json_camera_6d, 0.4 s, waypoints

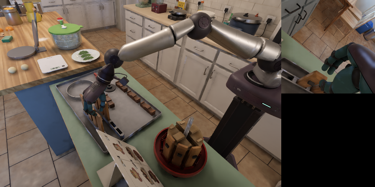R -185 75 663, -4 75 66, -75 42 -52, 17, tips 15 31 124, 23 63 125, 6 63 125, -10 40 66, -21 39 59. Base. Camera 1536, 4 -75 -66
{"arm": {"position": [-0.185, 0.075, 0.663], "rotation": [0.664, 0.512, -0.545, -0.746, 0.415, -0.520], "gripper": 0.017, "thumb": [0.015, 0.031, 0.124], "index": [0.023, 0.063, 0.125], "middle": [0.006, 0.063, 0.125], "ring": [-0.010, 0.040, 0.066], "little": [-0.021, 0.039, 0.059]}, "base": [0.000, 0.000, 0.000]}

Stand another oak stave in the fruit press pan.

{"arm": {"position": [-0.186, 0.087, 0.671], "rotation": [0.670, 0.509, -0.541, -0.741, 0.419, -0.524], "gripper": 0.022, "thumb": [0.015, 0.029, 0.124], "index": [0.023, 0.066, 0.125], "middle": [0.006, 0.066, 0.125], "ring": [-0.010, 0.040, 0.066], "little": [-0.021, 0.039, 0.060]}, "base": [0.000, 0.000, 0.000]}
